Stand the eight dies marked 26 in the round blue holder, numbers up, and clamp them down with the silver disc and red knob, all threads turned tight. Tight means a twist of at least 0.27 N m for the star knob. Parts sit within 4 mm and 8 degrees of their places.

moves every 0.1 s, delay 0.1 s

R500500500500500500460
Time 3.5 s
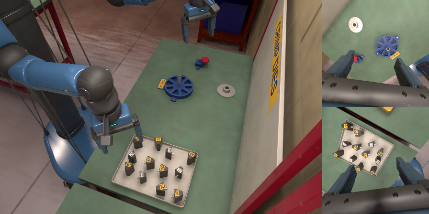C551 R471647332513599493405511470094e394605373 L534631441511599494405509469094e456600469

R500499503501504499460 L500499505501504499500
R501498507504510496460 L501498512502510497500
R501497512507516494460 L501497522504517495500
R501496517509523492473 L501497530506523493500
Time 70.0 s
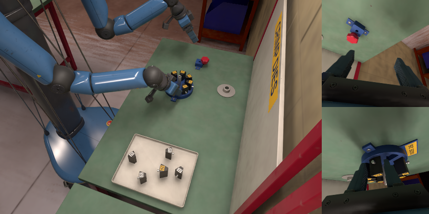C551 R514691428541579546425500567040e411639391 L538668501552585509484500599094e434648484

hold
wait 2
R497490497
R495479494
R494476489500501500500
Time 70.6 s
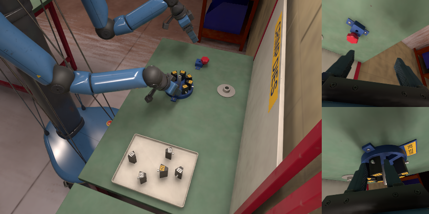C551 R513688427541579546425500567040e409640391 L538668501552585509484500599094e434648484

R492479482500503500503
R490483469499505501500
R488486457499507501500
R487490450499509501500
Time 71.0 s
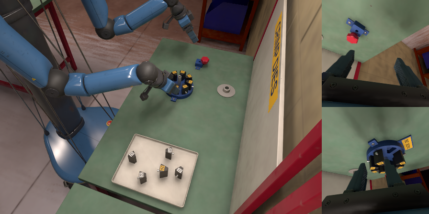C551 R509679416543580542429500571043e404642387 L538668501552585509484500599094e434648484

R487492448500509501500
R488492448500509501500
R488493448499510501500
R487493448499510500500
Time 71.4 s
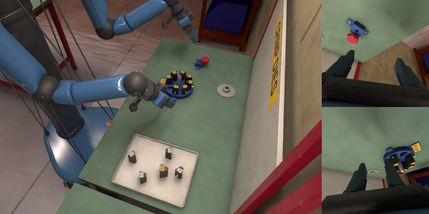C551 R503675390548581535442500581043e398644382 L538668501552585509484500599094e434648484

R487492448500509500500
R488492447500509500500
R488493447499509500500
R487493448499509500500
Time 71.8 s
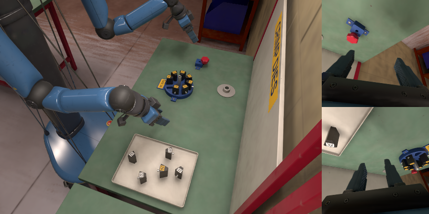C551 R498672370552580529452500588043e394645377 L538668501552585509484500599094e434648484

R487492448500510499500
R488493448500510499500
R489496450500509499500
R493504456500508499500
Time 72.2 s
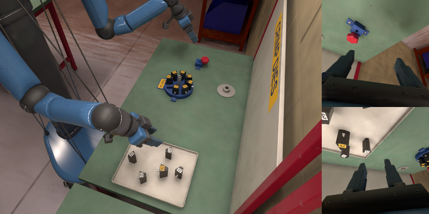C551 R493669347557580521465500594043e393645372 L538668501552585509484500599094e434648484

R497513464500507499500
R503523475500506499500
R507529485500505499500
R507526494500503500500
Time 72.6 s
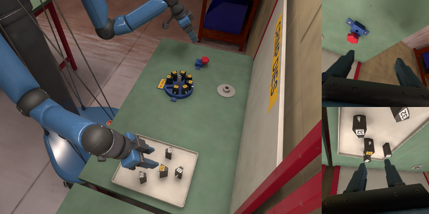C551 R493677333560579516475500597043e394644369 L538668501552585509484500599094e434648484

R505519499
R503509501
R501502501
hold
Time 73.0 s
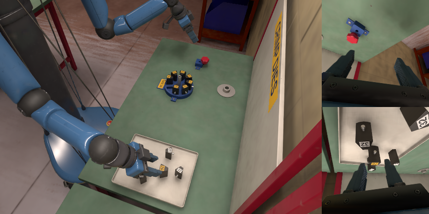C551 R495684332560579515476500597043e394644369 L538668501552585509484500599094e434648484

hold
R500500500
R500501500
R502505500
R504510501
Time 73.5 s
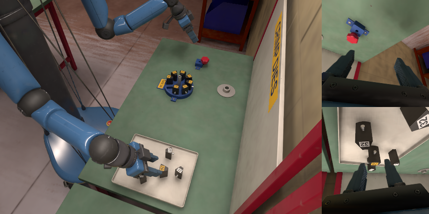C551 R495684332560579515476500597043e395644369 L538668501552585509484500599094e434648484

R505514501
R506516501
R505513501
R503509501
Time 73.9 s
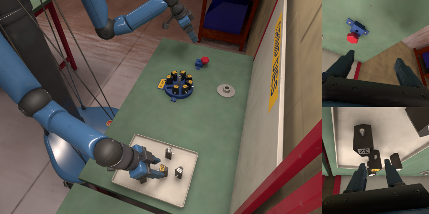C551 R497690332560579515476500597043e396643369 L538668501552585509484500599094e434648484

hold
R500501500
R499500500500501500460
R499500500500501500460
